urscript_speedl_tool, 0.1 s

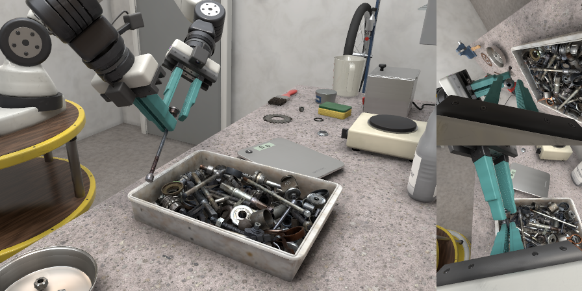R -98 232 645, 43 80 42, 87 -25 -42, 6. L -85 216 681, -24 55 -80, 83 54 12, 29. Camera 403, 0 40 92, 100 0 0

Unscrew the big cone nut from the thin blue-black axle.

speedl(in_tool([0.000, 0.000, 0.000, 0.00, 0.00, 0.00]), a=5) # right
rq_move(254) # right
speedl(in_tool([0.007, 0.000, -0.003, 0.02, -0.03, 2.08]), a=5) # left
rq_move(187) # left
